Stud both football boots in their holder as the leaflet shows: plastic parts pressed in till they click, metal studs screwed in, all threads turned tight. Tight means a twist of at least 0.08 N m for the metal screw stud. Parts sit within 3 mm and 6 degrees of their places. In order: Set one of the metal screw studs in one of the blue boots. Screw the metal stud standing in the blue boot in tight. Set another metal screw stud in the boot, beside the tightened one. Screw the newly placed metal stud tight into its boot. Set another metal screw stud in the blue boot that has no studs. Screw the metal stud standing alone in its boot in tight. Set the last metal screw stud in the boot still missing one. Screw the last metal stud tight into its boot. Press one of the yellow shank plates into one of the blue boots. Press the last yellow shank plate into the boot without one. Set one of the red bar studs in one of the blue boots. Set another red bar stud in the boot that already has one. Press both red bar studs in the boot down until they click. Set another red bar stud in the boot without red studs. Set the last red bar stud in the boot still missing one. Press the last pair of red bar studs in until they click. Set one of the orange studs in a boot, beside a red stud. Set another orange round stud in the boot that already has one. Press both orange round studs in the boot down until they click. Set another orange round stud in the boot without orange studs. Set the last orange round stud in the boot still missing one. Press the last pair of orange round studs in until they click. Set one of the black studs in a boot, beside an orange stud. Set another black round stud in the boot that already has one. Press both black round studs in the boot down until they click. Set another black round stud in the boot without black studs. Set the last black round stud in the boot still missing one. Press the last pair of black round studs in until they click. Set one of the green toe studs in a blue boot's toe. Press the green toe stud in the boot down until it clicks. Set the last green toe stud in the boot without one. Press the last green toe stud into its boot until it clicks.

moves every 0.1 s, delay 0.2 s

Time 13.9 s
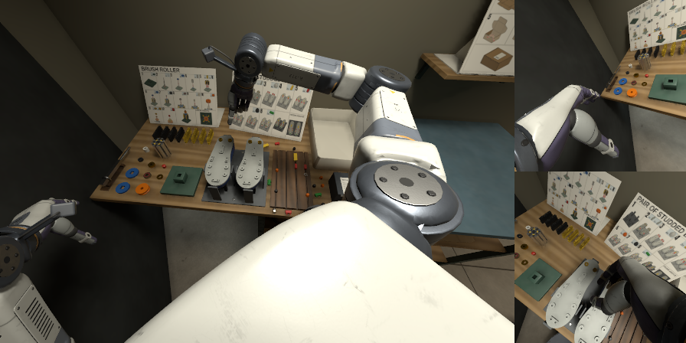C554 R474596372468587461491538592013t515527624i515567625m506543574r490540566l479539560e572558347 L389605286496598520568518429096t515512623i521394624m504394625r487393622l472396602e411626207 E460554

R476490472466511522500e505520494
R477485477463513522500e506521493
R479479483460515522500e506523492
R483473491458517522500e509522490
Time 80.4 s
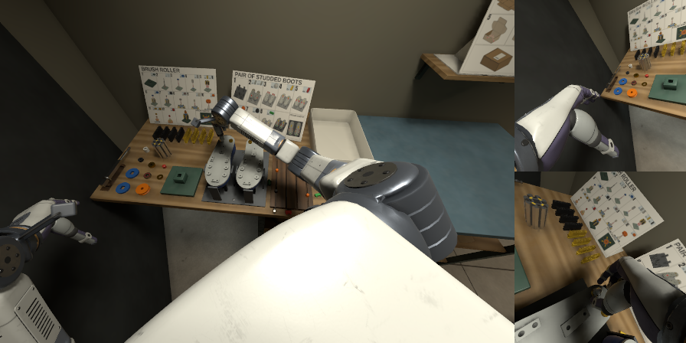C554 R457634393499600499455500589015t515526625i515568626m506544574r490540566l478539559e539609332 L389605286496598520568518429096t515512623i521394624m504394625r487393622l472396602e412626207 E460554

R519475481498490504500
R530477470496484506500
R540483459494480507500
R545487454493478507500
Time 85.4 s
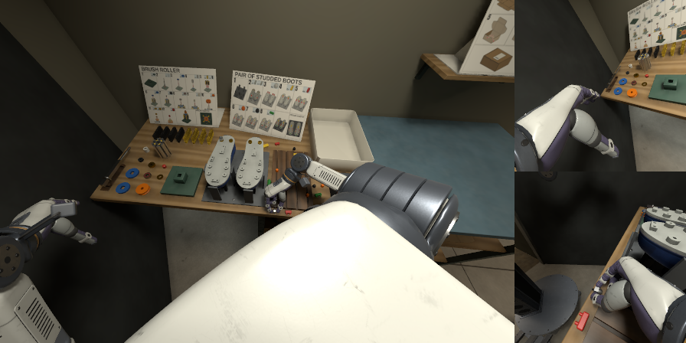C554 R516666319502586450400500496005t516532624i516559625m506544567r490540559l479540554e595611291 L389605286496598520568518429096t515512623i521394624m504394625r487393622l472396602e412626207 E460554

R504483505507500500500t501506499i501495499m500500499r499502500
R506485507510501500500m500500501l500500501
R507487509512501500500m500500502r500501501
R509489512514502501500m500500502r500500501
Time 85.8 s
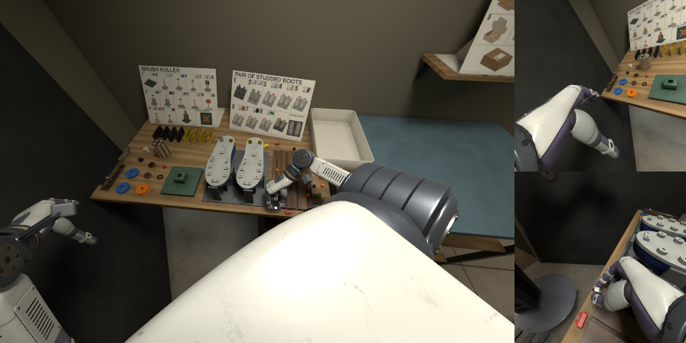C554 R517660320502589454400500496005t515532624i516560626m506544564r490541557l478541552e598608291 L389605286496598520568518429096t515512623i521394624m504394625r487393622l472396602e412626207 E460554

R510490513515501501500
R511492514516502500500
R512494515516502500500e507496483
R512496515516502500500
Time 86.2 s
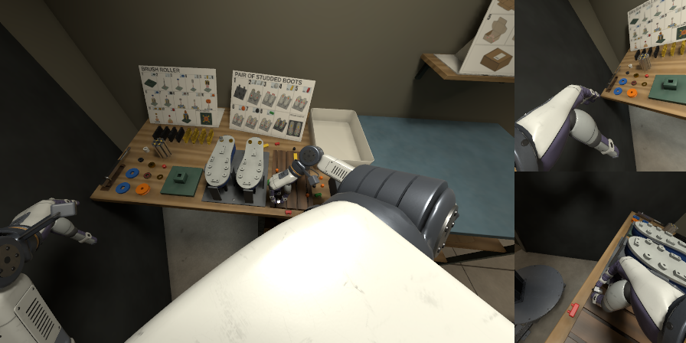C554 R520656325501596471400500498005t516532625i516560626m506544566r490542559l478541553e603604287 L389605286496598520568518429096t515512623i521394624m504394625r487393622l472396602e412626207 E460554

R512497515516501500500
R511497515516501500500
R511498516517501500500
R512499516517502500500
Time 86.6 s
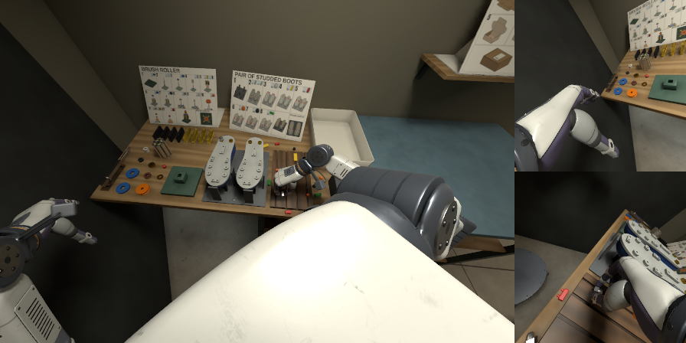C554 R525654332500600492400500501005t516532625i516560626m506544566r490542559l478541553e605602280 L389605286496598520568518429096t515512623i521394624m504394625r487393622l472396602e412626207 E460554

R512501515516502500500
R512501516516502500500
R512502516517501499500
R512502516517502499500
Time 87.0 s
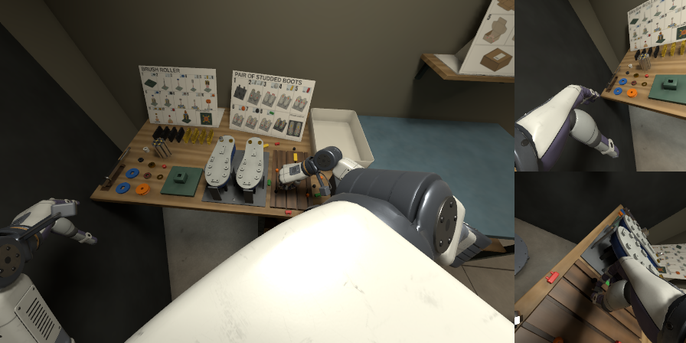C554 R530653339501599514400500503005t516532625i516560626m506544566r490542559l478541553e606602273 L389605286496598520568518429096t515512623i521394624m504394625r487393622l472396602e412626207 E460554

R511503515517502499500
R511503515516502499500
R511504515516501499500
R511505515516501499500
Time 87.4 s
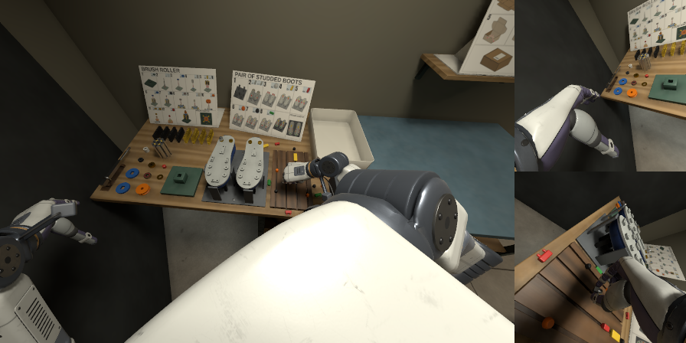C554 R535654347503592538400501506005t516532625i516560626m506544566r490542559l478541553e605603264 L389605286496598520568518429096t515512623i521394624m504394625r487393622l472396602e412626207 E460554

R511506515516502499500
R511507514517502499500
R510507513517502499500e492506483
R509508512516502499500e492506485
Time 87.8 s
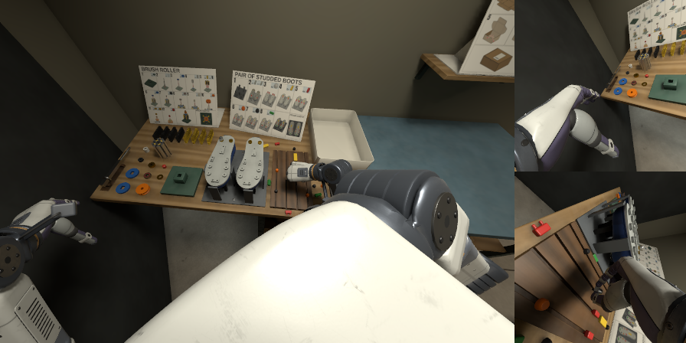C554 R539656353505583555400501507005t516532625i516560626m506544566r490542559l478541553e604604259 L389605286496598520568518429096t515512623i521394624m504394625r487393622l472396602e412626207 E460554

R507509511515501499500e494505490
R505512507512501499500e497502494
R503510504508501499500e498501497
Re499500499
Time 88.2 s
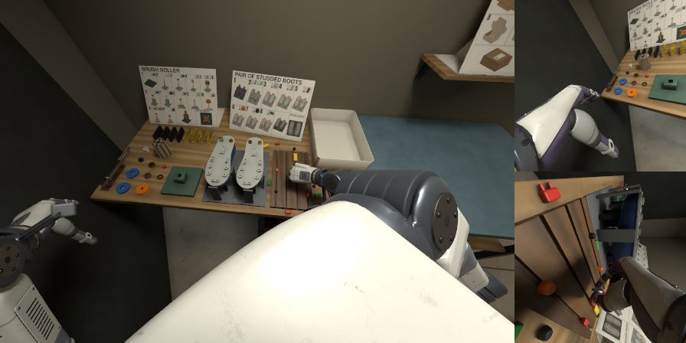C554 R542658358507570571400500510005t516532625i516560626m506544566r490542559l478541553e601606254 L389605286496598520568518429096t515512623i521394624m504394625r487393622l472396602e412626207 E460554

hold
R500501500
hold
Rt502505498m500500501r500500501l501500501
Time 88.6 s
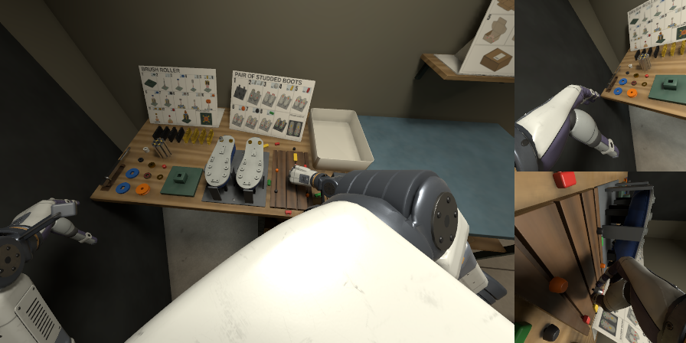C554 R543660359509564576401501511005t516532625i516560626m506544566r490542559l478541553e601606253 L389605286496598520568518429096t515512623i521394624m504394625r487393622l472396602e412626207 E460554

R501501500
R501503499
R501505499500500501500
R500506500
